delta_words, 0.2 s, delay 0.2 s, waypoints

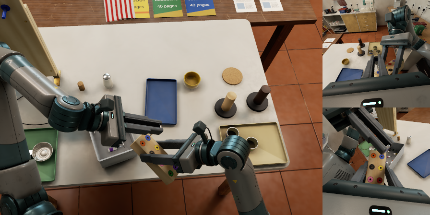R 0 860 293, -79 57 21, 51 44 74, 60. L 16 784 338, 84 54 11, 17 -6 -98, 13. Camera 1108, 3 89 45, 100 -4 0

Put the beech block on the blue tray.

R up 1 away 1 tipaway 0 close 10 L left 2 down 5 near 2 tipaway 0 close 13
